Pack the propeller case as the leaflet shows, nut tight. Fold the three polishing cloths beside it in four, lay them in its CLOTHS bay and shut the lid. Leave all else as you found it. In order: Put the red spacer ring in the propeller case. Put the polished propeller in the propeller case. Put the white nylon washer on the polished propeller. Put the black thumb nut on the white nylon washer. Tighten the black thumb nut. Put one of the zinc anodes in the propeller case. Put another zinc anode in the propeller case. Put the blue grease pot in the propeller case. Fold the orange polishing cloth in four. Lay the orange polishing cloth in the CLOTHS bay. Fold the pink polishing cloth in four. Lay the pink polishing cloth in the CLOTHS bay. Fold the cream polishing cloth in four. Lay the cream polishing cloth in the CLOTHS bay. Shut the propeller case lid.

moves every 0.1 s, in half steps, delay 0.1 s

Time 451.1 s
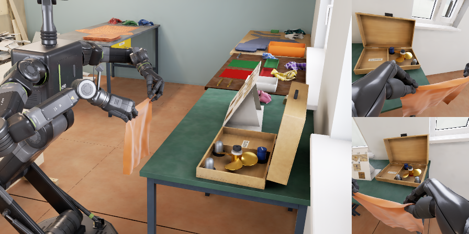C521 R460632591520571567596500472000t516541625i524551626m507548625r490542556l478541551e367626520 L476632642481571432404500528000t514457625i526451625m504447626r490457556l478458551e451615759

R497548503 L496548501
R499548503 L498548501
R501548502 L501548502
R502548499 L503546501e493516503
R506546498 L506546500e496514500
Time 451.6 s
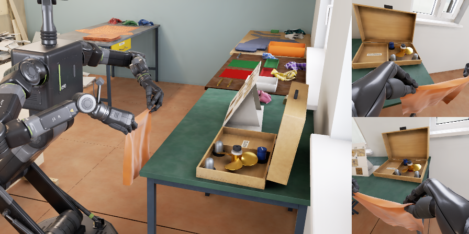C521 R459645591520571567596500472000t516541625i524551626m507548625r490542556l478541551e363629521 L475646642480571432404500528000t514457625i526451625m504447626r490457556l478458551e448621760

R509546496503500501500 L512544497498500501500
R516542496 L517542495500500504500
R521540494501500504500 L521540494502500506500
R528538493500500506500 L525538492502500506500
R531536492501500508500 L529538493502500506500
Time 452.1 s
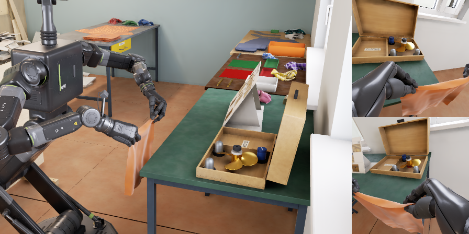C521 R462656590519570568596501472000t516541625i524551626m507548625r490542556l478541551e363634523 L478655641479571432404498528000t514457625i526451625m504447626r490457556l478458551e448625758

R533534491502500506500 L533536491502500506500
R533532491502500506500 L535534490502500506500
R535532490500500506500 L535530490502500506500
R537528490500500506500 L537526490
R539522489 L539522491500498504500
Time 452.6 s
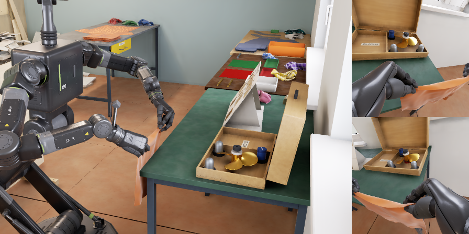C521 R471666588514571569596508473000t516541625i524551626m507548625r490542556l478541551e369640526 L487666639474571434404492528000t514457625i526451625m504447626r490457556l478458551e451627753

R541520488502502506500 L541520490500498506500
R542514488502502506500 L543516489502500506500e523492472
R546512486500500506500 L546512486502500506500
R546510486500500506500 L546510486502500506500
R546510486 L545510489502500506500
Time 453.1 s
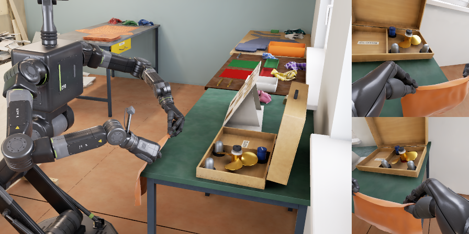C521 R481670585511570570595513472000t516542625i524551626m507548625r490542556l478541551e378643530 L497670636472570435405488528000t514457625i526451625m504447626r490457556l478458551e456627747

R545508489501500504500 L545508489502500506500
R545508489502500506500 L547508488
R544508487 L545508489501498502500
R546508486 L545508489
R544508487 L544506487500500500500
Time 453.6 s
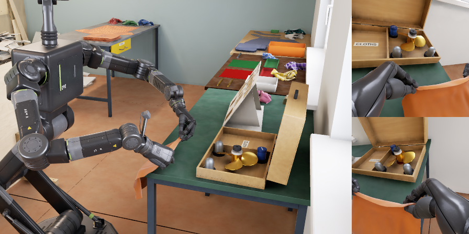C521 R494673581508569572595518473000t516542625i524551626m507548625r490542556l478541551e389645535 L510673632469570435405483528000t514457625i526451625m504447626r490457556l478458551e460627738

R545506489 L546506486
R542506488 L545506489
R542504488 L543506489e512500461
R539504489 L537506490
R535504490 L535504490
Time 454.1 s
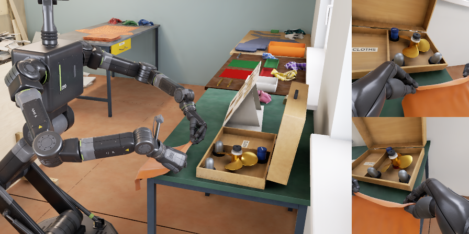C521 R505675577507569572595518473000t516542625i524551626m507548625r490542556l478541551e399645540 L521675629468569435406483528000t514457625i526451625m504447626r490457556l478458551e463629729

R529504493 L529504493
R525502492 L526502494
R514500497 L513500495
R504498499 L504500499
hold
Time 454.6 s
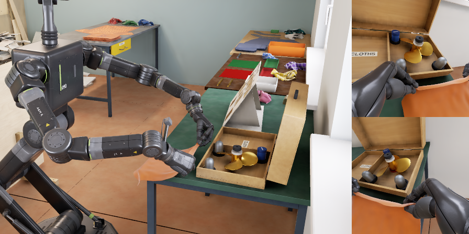C521 R512677576508569572595517473000t516542625i524551626m507548625r490542556l478541551e406643544 L528677627468569435406483528000t514457625i526451625m504447626r490457556l478458551e465630721

hold
hold
hold
hold
hold
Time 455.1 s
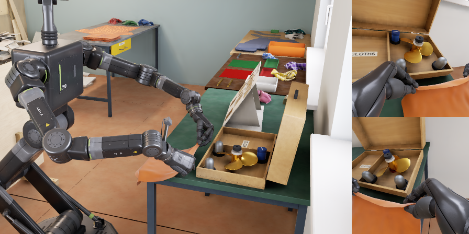C521 R512677576508570571595517473000t516542625i524551626m507548625r490542556l478541551e406643544 L528677627468570435405483528000t514457625i526451625m504447626r490457556l478458551e465630721

hold
hold
hold
hold
R501490502 L501490502
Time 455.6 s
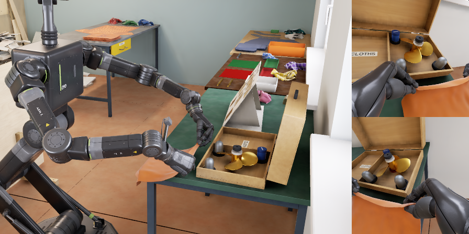C521 R512677576508570571595517473000t516542625i524551626m507548625r490542556l478541551e406643544 L528677627468570435405483528000t514457625i526451625m504447626r490457556l478458551e465630721

R501484502 L501482502
R494476502498500494500 L495474504500500496500
R484474504496500491500e479496480 L487474505498500490500
R477472507495500487500 L477472507497500486500
R473472508496500484500 L473472508494500485500
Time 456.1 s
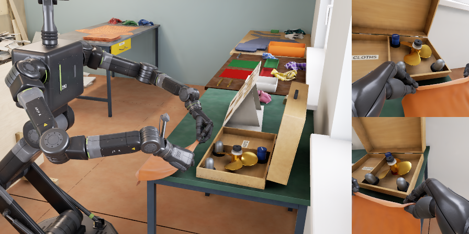C521 R511672576511570570595513472000t516542625i524551626m507548625r490542556l478541551e404643542 L527673628471570435405487528000t514457625i526451625m504447626r490457556l478458551e465628724

R470474510496500484500 L471472507494500485500
R468476511496500484500 L469476508494500485500
R468480511496500484500 L465480510496500484500e489492537
R468484511497500486500 L464484512497500486500
R464486512497500486500 L461486511495500487500
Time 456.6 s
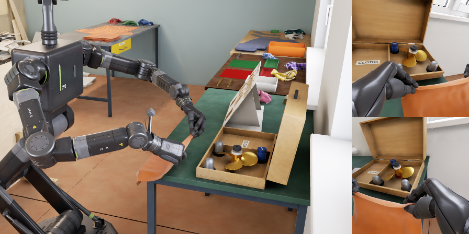C521 R504667578521571567596499472000t516541625i524551626m507549625r490542556l478541551e394644537 L520667630481571432404501528000t514457625i526451625m504447626r490457556l478458551e462627734

R462490513497500486500 L461490511496500489500
R461492511497500486500 L461492511496500489500
R461492511497498488500 L461492511497500486500
R461494511497500488500 L461494511497502486500
R462494513495500487500 L461494511495502487500
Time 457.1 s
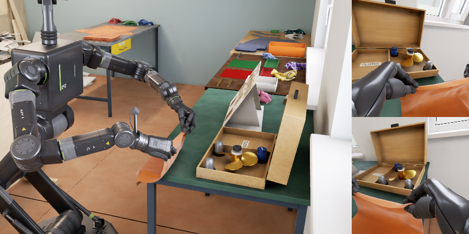C521 R495665581528570565595487472000t516541625i524551626m507549625r490542556l478541551e384646533 L511665632489571430405513527000t514457625i526451625m504447626r490457556l478458551e457630742

R462498513495500487500 L461496511495500487500
R462500513495500487500 L461500511497500486500
R464504512495500487500 L463504510497500486500
R464508512495500487500 L464508512499500486500
R463510510495500487500 L463510510499500486500
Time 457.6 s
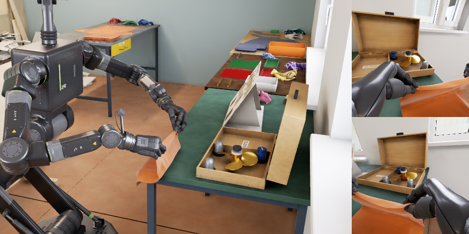C521 R486666583537570562593475472000t516541625i524551626m507548625r490542556l478541551e374648532 L502665635497569428407525527000t514457625i526451625m504447626r490457556l478458551e450637748

R464512512495500487500 L465510510499500486500
R468510511493500488500 L467512509497500488500e468528512
R472510511494500490500 L471510507498498490500e472524511
R478508509496500491500 L477508507499498492500
R481506507498500494500 L481506505499500492500
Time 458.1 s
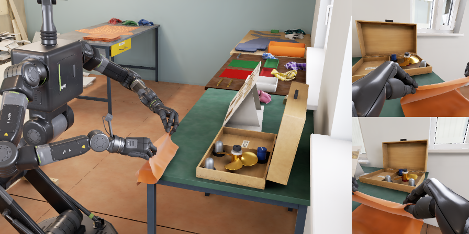C521 R478668586544568558590465474000t516541625i524551626m507548625r490542556l478541551e364651534 L494668637505568427410535526000t513457625i526451625m504447626r490457556l478458551e442644751

L489504504
R494500502t502523491
hold
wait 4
R503500501
hold
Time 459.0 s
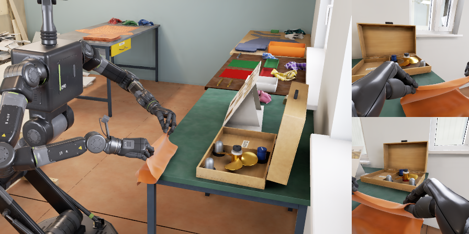C521 R476669586545568558589463474000t516542625i524551626m507549625r490542556l478541551e361653534 L493669637507568427411537526000t513457625i526451625m504447626r490457556l478458551e439647752

L503500501
hold
L500498500
hold
hold
hold
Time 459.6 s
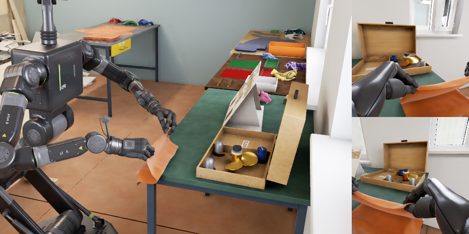C521 R477669586545568558589463474000t516542625i524551626m507549625r490542556l478541551e361653535 L493669637507568427411537526000t513457625i526451625m504447626r490457556l478458551e439647752

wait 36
R510494498501500502500 L510496498501500504500
R521490494502500506500 L521494494501500508500
R532486489504500511500 L533492491503500512500
R538486487506500515500 L537492490501500514500
R541484488508498516500 L541490488502500516500
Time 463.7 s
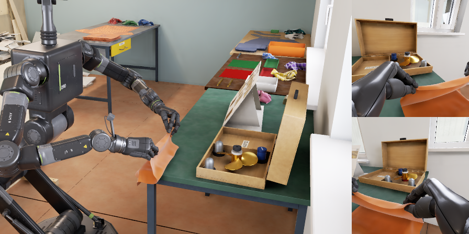C521 R481668585542569559591468473000t516542625i524551626m507549625r490542556l478541551e365651533 L497668636503569428409532527000t513457625i526451625m504447626r490457556l478458551e443644751

R541486488508498516500 L541488488502500516500
R540486486506500515500e550474491 L541488488502502516500
R540486486506500515500e550478495 L541490488502502516500
R542486486506500515500 L541492490504500516500
R542488488506500515500 L541494490504500516500
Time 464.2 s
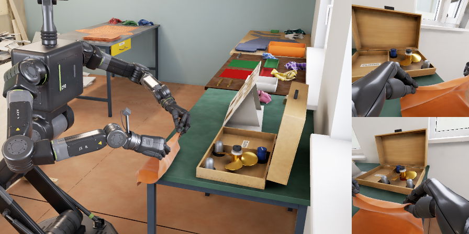C521 R492665582532570564595483472000t516542625i524551626m507549625r490542556l478541551e378645531 L507666633492570429406518528000t514457625i526451625m504447626r490457556l478458551e453634746

R541492488505500513500 L541498488503500514500e533460470
R541494488503500512500 L542502488503500514500
R541496488503500512500 L541504488504500511500
R541496488503500512500 L541504490504500511500
R539496489503500512500 L541504490504498511500
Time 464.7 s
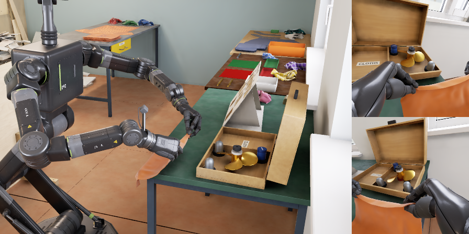C521 R502664578523571567596495472000t516542625i524551626m507549625r490542556l478541551e390643534 L518667630483571431404505528000t514457625i526451625m504447626r490457556l478458551e461625738

R537496490503500512500 L539504491503498512500
R529496493502500510500 L529500493502500510500
R517494495503502507500 L517496495503500507500
R500492500499502498500 L498488501502500499500
R483492505497500493500 L483484507499500492500
